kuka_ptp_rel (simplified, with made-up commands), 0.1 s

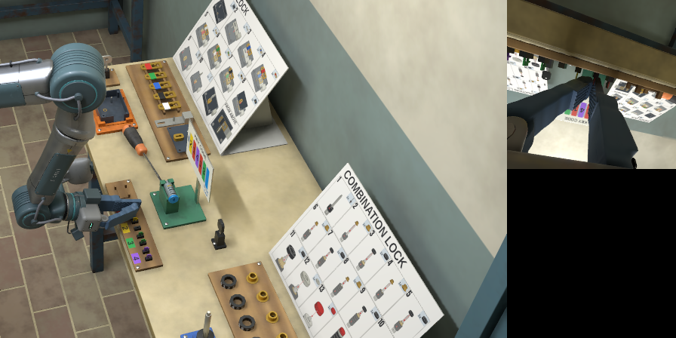R joints 5 74 129 -11 -97 -5, 562 0 33, 96 11 -27, -11 99 0, 0. Torso joints 312. Camera 309 -1339 1515, 27 67 -69, 96 -25 12

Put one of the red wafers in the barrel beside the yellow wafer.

PTP_REL {A1 0.02, A2 -0.90, A3 0.73, A4 -0.01, A5 0.16, A6 0.03}
GRIP(0.0)
